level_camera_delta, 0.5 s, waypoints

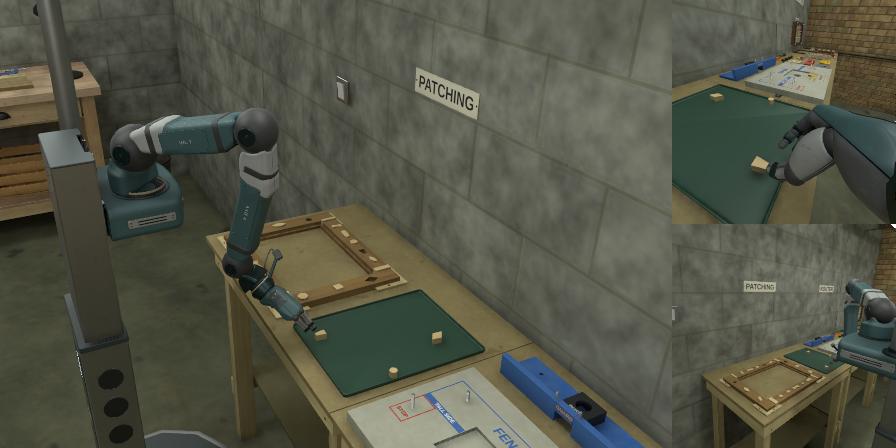R -64 1009 1420, 51 81 30, 51 0 -86, 15, tips 15 26 124, 16 67 125, 6 43 74. Base. Camera 1073, 0 46 89, 100 0 0

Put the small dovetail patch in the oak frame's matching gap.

R525510515500500500501t500500500i500500500m500500500 B500500501
